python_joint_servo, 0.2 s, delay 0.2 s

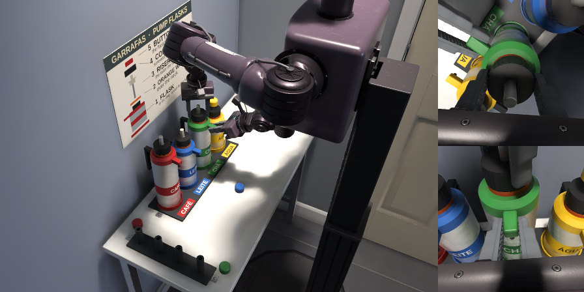R joints -1 33 -71 107 61 -32 20, 420 -98 206, 87 2 -49, 3 -100 0, 17. L joints 93 -13 -121 64 -62 16 -65, 481 -95 255, 0 0 -100, 82 57 0, 53. Torso joints 939. Base. Camera -117 863 1111, 35 -65 -67, -88 -47 0
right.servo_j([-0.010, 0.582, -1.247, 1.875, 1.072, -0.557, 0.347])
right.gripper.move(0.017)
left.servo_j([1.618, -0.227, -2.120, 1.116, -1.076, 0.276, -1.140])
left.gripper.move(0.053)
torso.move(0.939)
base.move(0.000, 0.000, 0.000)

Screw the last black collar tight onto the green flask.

right.servo_j([-0.010, 0.581, -1.248, 1.868, 1.067, -0.554, 0.353])
right.gripper.move(0.000)
left.servo_j([1.616, -0.229, -2.131, 1.109, -1.066, 0.283, -1.763])
left.gripper.move(0.044)
torso.move(0.942)
